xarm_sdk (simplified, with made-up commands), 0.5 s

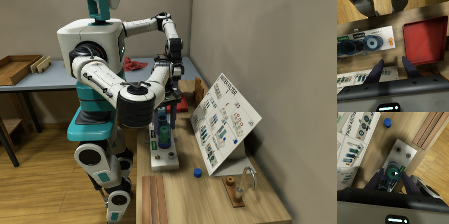R 311 -211 121, 0 -1 -100, -93 -37 0, 66. L 379 25 148, 1 0 -100, 1 100 0, 66. Base. Camera 260 -941 648, 8 85 -52, 100 -9 0
right.set_servo_cartesian([311.3, -211.4, 121.3, -179.9, -0.5, -68.0])
right.set_gripper_position(438)
left.set_servo_cartesian([379.2, 24.6, 148.0, 179.8, 0.5, 179.6])
left.set_gripper_position(440)
base.move(0.0, 0.0, 0.0)

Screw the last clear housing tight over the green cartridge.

right.set_servo_cartesian([310.7, -211.0, 121.3, -180.0, -0.3, -5.2])
left.set_servo_cartesian([379.0, 24.4, 148.1, 179.8, 0.5, 179.6])
